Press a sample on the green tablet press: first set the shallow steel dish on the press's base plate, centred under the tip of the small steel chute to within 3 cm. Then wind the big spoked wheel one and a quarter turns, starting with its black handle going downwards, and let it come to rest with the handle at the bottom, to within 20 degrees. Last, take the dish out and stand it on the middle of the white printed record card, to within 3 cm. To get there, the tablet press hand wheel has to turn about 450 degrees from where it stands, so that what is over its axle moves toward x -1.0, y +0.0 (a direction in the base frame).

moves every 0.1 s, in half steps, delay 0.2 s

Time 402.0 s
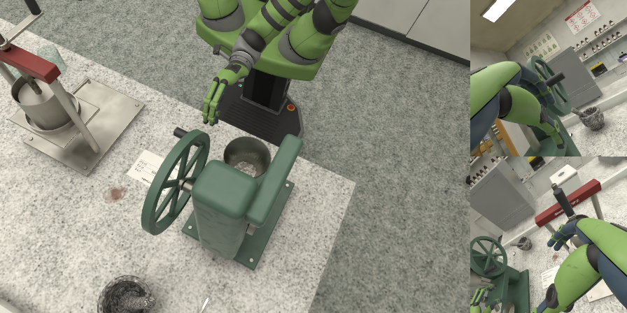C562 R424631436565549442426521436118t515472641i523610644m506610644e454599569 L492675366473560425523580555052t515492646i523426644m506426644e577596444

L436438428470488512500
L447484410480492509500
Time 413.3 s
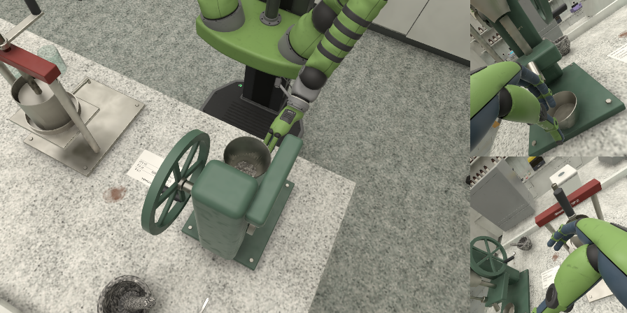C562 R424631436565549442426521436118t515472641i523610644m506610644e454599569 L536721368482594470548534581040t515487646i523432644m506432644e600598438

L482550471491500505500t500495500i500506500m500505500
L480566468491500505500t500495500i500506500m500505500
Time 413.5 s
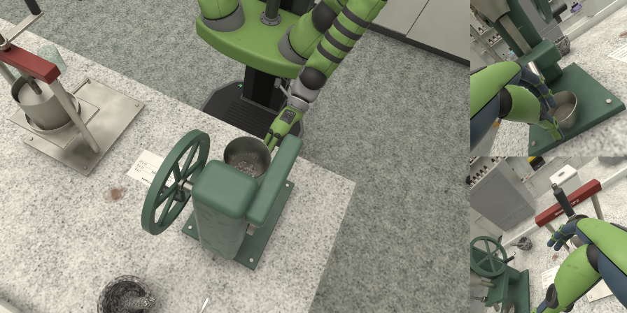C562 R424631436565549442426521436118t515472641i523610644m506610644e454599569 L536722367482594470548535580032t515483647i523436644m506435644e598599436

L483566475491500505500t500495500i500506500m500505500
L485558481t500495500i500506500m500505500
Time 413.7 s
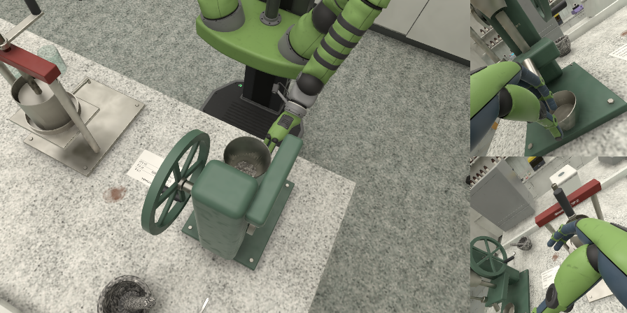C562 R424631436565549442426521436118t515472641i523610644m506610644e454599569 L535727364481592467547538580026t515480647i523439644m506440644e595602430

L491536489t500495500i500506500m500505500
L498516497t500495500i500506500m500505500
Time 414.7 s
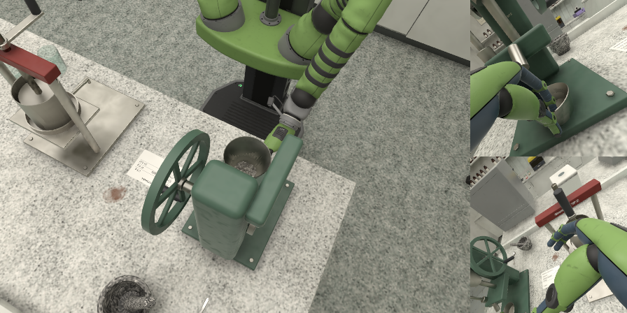C562 R424631436565549442426521436118t515472641i523610644m506610644e454599569 L532735361480591465547540578008t515475647i523452644m506451643e589608422

Lt501484499i497512494m499506497
Lt501484498i497515493m499508496
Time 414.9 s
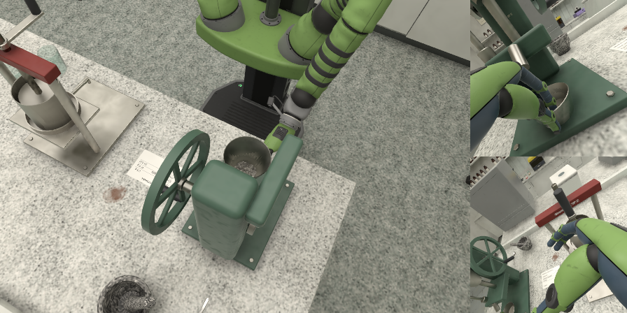C562 R424631436565549442426521436118t515472641i523610644m506610644e454599569 L532734361479591465547541578002t515469647i523452644m506451643e589608422

Lt502481498i496516492m500509496
Lt502478497i495518491m500509495
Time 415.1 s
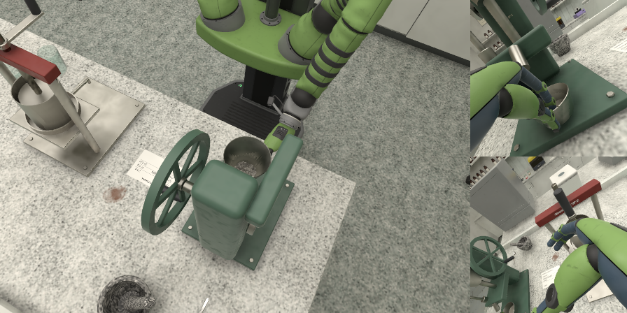C562 R424631436565549442426521436118t515472641i523610644m506610644e454599569 L532734361479591464547541578002t515469647i524452644m506451643e589608422

hold
hold
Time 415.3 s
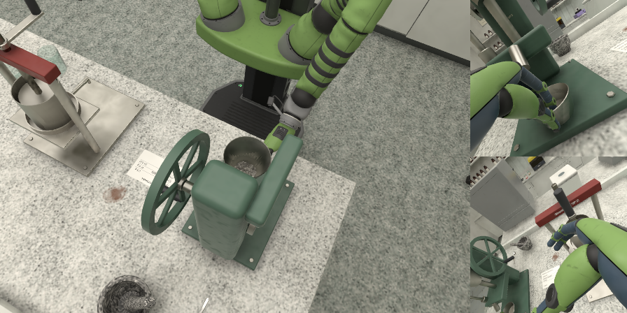C562 R424631436565549442426521436118t515472641i523610644m506610644e454599569 L532734362479591464547541578001t515468647i522453643m506451643e589608422

L502484503497500502500
L496468505491500505500
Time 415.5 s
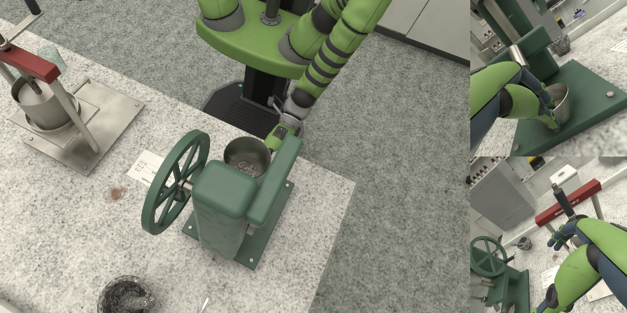C562 R424631436565549442426521436118t515472641i523610644m506610644e454599569 L532734362479591464547541578000t515467647i521453644m506451643e589608422

L469460515491504508500
L437464527491508508500t502482498i498515492m499508496
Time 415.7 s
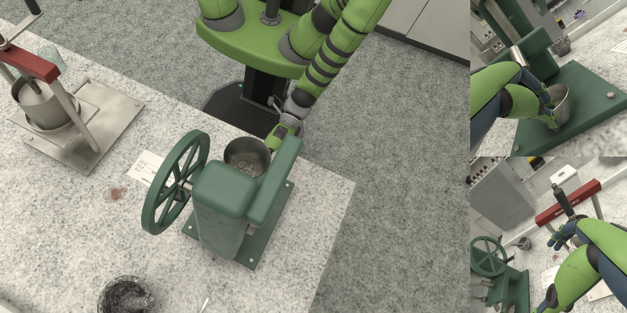C562 R424631436565549442426521436118t515472641i523610644m506610644e454599569 L532733362478590463546543577000t514468647i521454643m506452643e590607422

L402474537494512506500t502488499i499511494m499506497
L377484538495516503500t502483499i498512494
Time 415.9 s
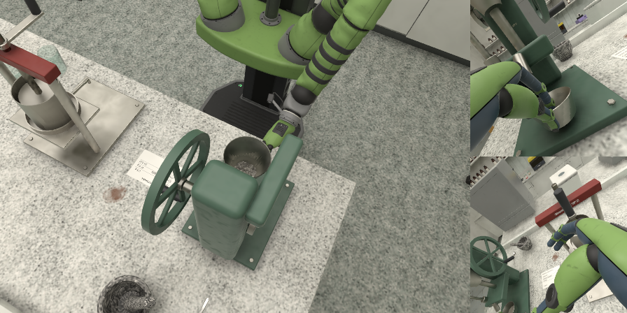C562 R424631436565549442426521436118t515472641i523610644m506610644e454599569 L529730363476589461546546576000t514469647i522455643m506453643e589606424

L367494536498516501500t502485499i498510495
L363500529498518501500
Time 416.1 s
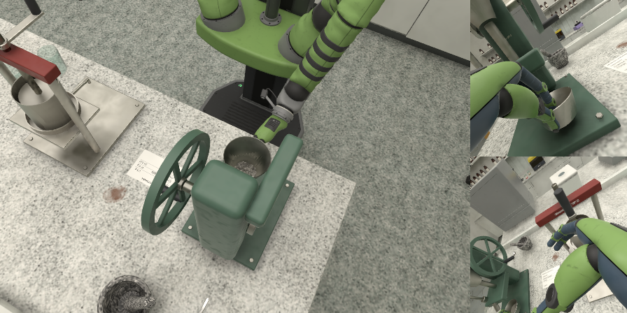C562 R424631436565549442426521436118t515472641i523610644m506610644e454599569 L519728366473588460549548573001t514469647i523455643m506452643e585606424

L361500519500518500500t502482498i497512493m500507496
L361500510498518501500t502479498i496514493m500508496
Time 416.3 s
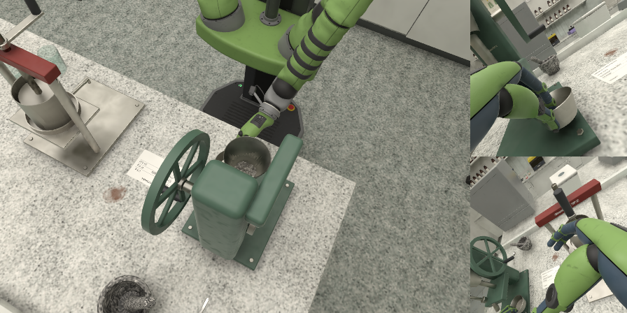C562 R424631436565549442426521436118t515472641i523610644m506610644e454599569 L508728368471588461552548570001t514469647i523455643m506452643e578607423

L361500503498518501500t502477497i496514492
L360500501498518501500
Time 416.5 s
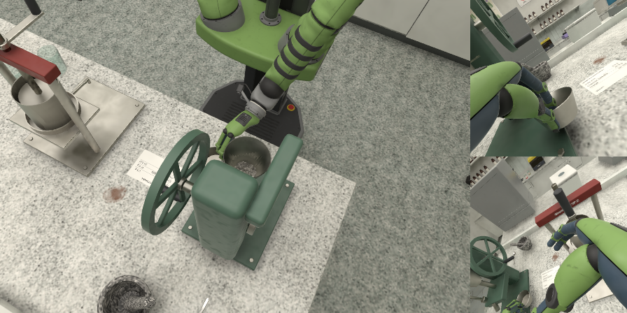C562 R424631436565549442426521436118t515472641i523610644m506610644e454599569 L496729369470588463556548568001t514469646i522455643m506452643e572609422

L361500498498518501500t503478498
L361498498499518503500
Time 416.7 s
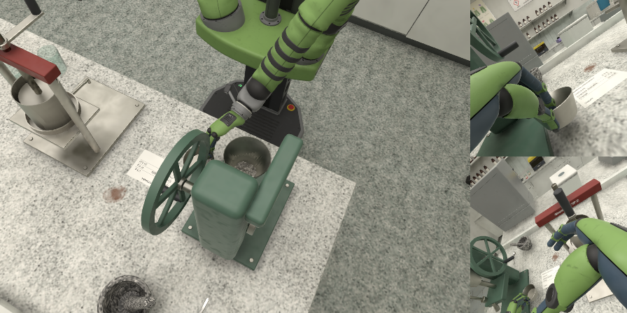C562 R424631436565549442426521436118t515472641i523610644m506610644e454599569 L485729369468588464559548565000t514468646i522454643m506452644e566611421

L369500496499518503500
L381504496499516503500
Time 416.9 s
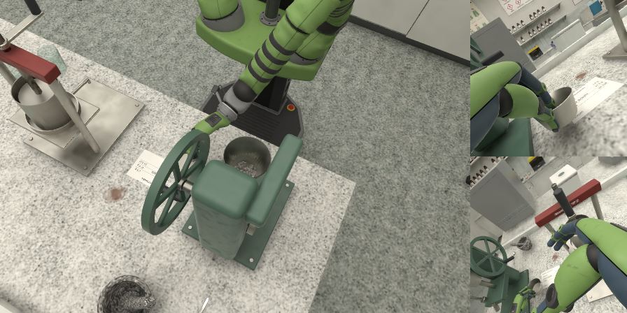C562 R424631436565549442426521436118t515472641i523610644m506610644e454599569 L473729369466587466562548561000t514468647i522454643m506452644e560614420

L409514498498512501500
L440522499498508501500
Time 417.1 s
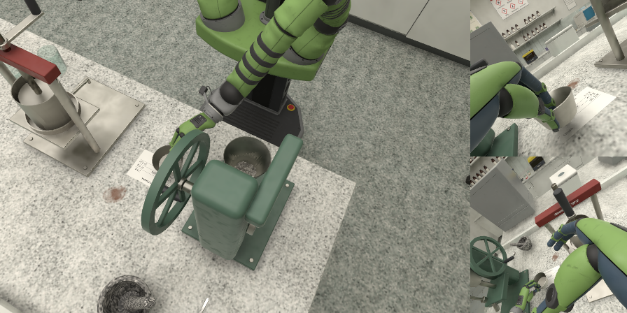C562 R424631436565549442426521436118t515472641i523610644m506610644e454599569 L463729369464587467565549558000t514468647i522454643m506452644e555617420

L470520501
hold
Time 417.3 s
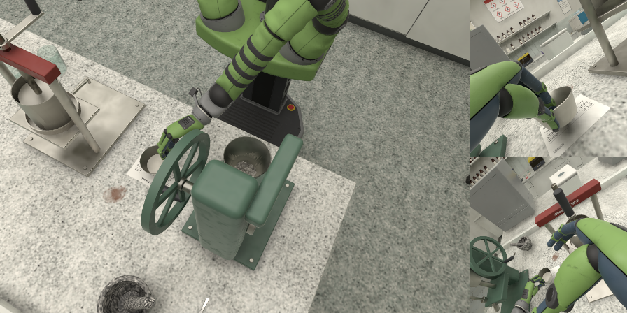C562 R424631436565549442426521436118t515472641i523610644m506610644e454599569 L456731369463587468567549556000t514468647i522454643m506452644e550620419

hold
hold
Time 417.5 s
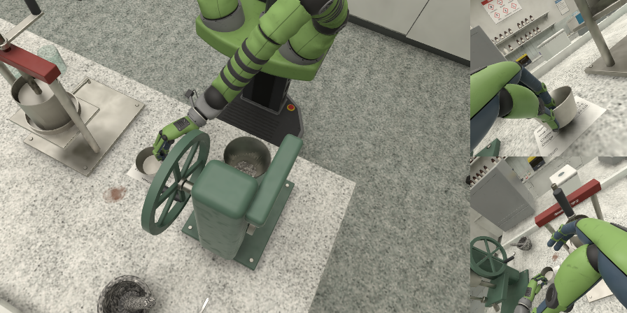C562 R424631436565549442426521436118t515472641i523610644m506610644e454599569 L455733369463587468567549556000t514468647i522454643m506452644e549622418

hold
hold
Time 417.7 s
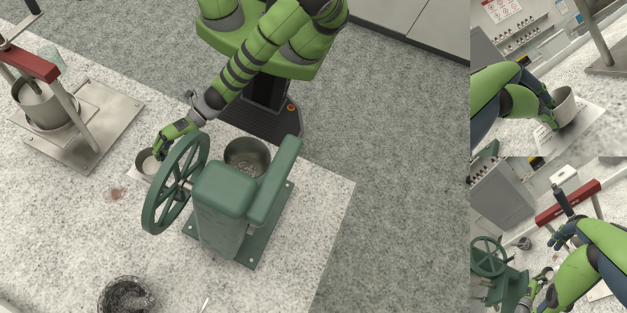C562 R424631436565549442426521436118t515472641i523610644m506610644e454599569 L455733369463587468567549556000t514468647i522454643m506452644e549622418

hold
L505498502
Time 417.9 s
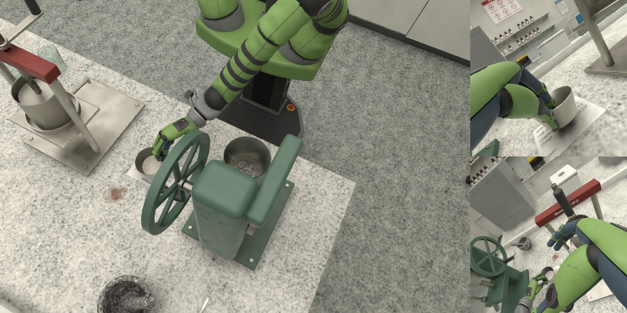C562 R424631436565549442426521436118t515472641i523610644m506610644e454599569 L455733369463587468567549556000t514468647i522454643m506452644e549622418

hold
hold
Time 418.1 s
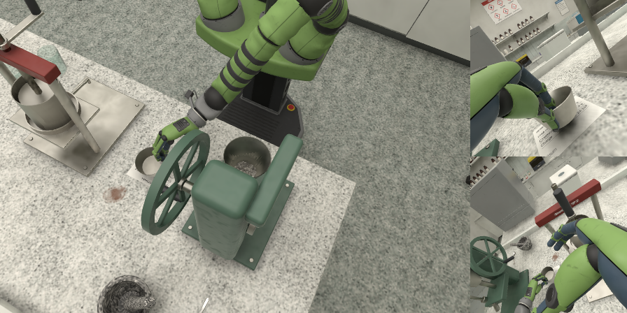C562 R424631436565549442426521436118t515472641i523610644m506610644e454599569 L455733369463587468567549556000t514468647i522454643m506452644e549622418

L503498501
hold
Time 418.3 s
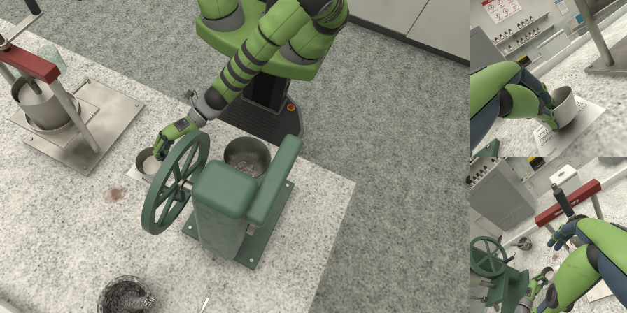C562 R424631436565549442426521436118t515472641i523610644m506610644e454599569 L455733369463587468567549556000t514468647i522454643m506452644e549622418

hold
L503510498
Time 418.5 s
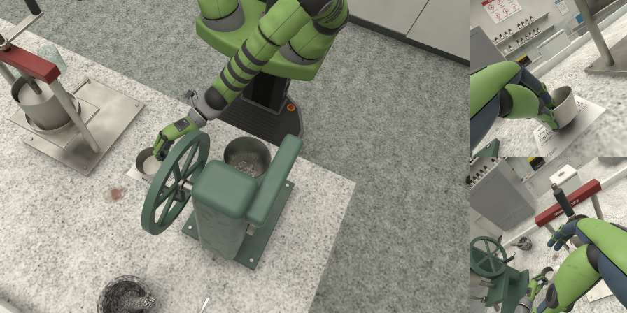C562 R424631436565549442426521436118t515472641i523610644m506610644e454599569 L455733369463587468567549556000t514468647i522454643m506452644e549622418

L506522494
L508530493
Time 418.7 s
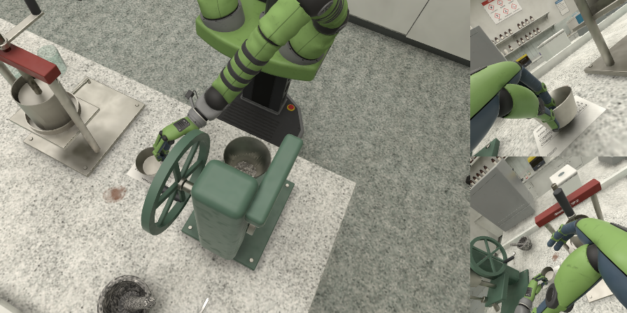C562 R424631436565549442426521436118t515472641i523610644m506610644e454599569 L455733368463587468567549556000t514468647i522454643m506452644e549622418

L508530493
L506524494
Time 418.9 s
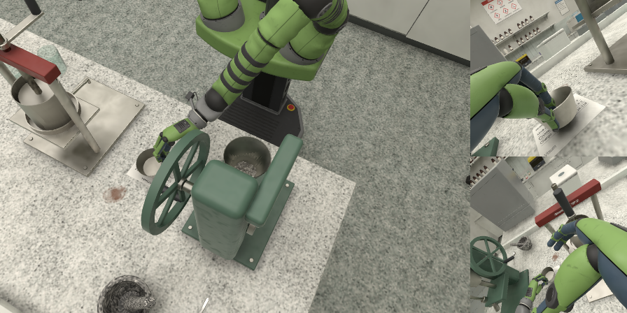C562 R424631436565549442426521436118t515472641i523610644m506610644e454599569 L455736368463587468567549556000t514468647i522454643m506452644e548624416

L507518496
hold
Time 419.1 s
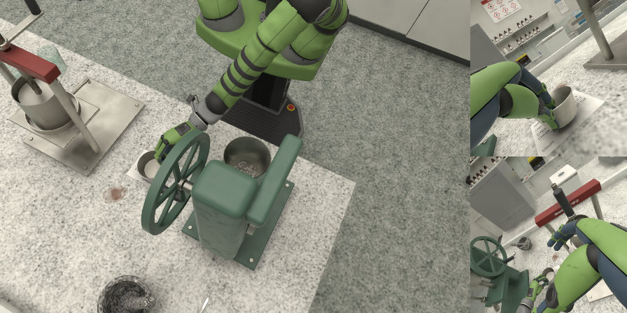C562 R424631436565549442426521436118t515472641i523610644m506610644e454599569 L456738367463587468567549556000t514468647i522454643m506452644e548625415

L504506500
Lm499509494
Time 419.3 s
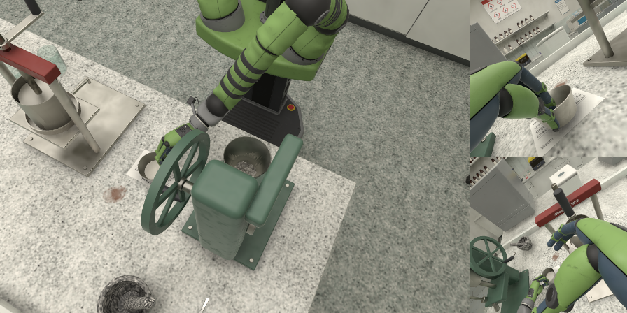C562 R424631436565549442426521436118t515472641i523610644m506610644e454599569 L456739367462587468567549556000t514467647i522454643m506451644e548626414

hold
hold
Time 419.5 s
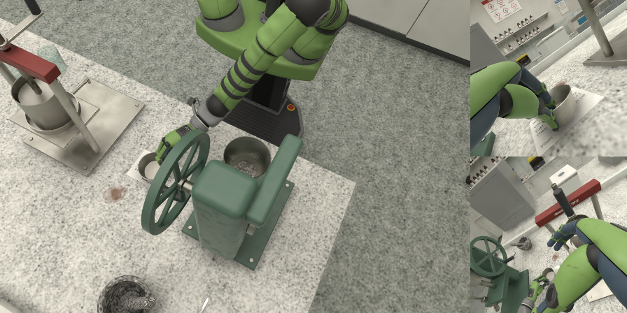C562 R424631436565549442426521436118t515472641i523610644m506610644e454599569 L456739367462587468567550556000t514467647i522454643m506451644e548626414

Lt502484498i498511494m500507496
Lt501495500i500504498m500503499
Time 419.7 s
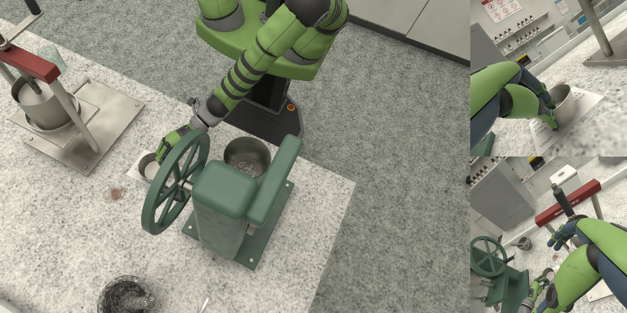C562 R424631436565549442426521436118t515472641i523610644m506610644e454599569 L456740367462587468567550556000t514467647i522454643m505451643e548626414

Lt500501500i500499500m500499500
Lt500501500m500499500
